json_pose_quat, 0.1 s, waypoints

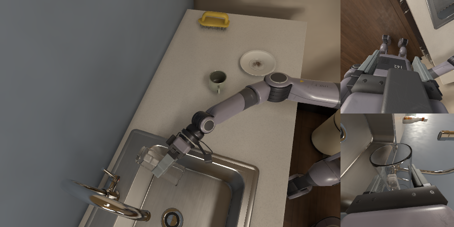R 733 -389 1013, 92 32 -22, 13 27 95, 66. L 342 -3 1256, 0 0 -100, 0 -100 0, 94. Camera 680 -204 1651, -8 -49 -87, -90 40 -14
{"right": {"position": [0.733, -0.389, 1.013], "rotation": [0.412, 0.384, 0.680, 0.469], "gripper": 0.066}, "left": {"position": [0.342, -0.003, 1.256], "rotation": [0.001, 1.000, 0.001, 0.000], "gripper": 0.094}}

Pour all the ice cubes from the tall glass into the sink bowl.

{"right": {"position": [0.732, -0.388, 1.014], "rotation": [0.443, 0.335, 0.704, 0.443], "gripper": 0.056}, "left": {"position": [0.341, -0.003, 1.256]}}
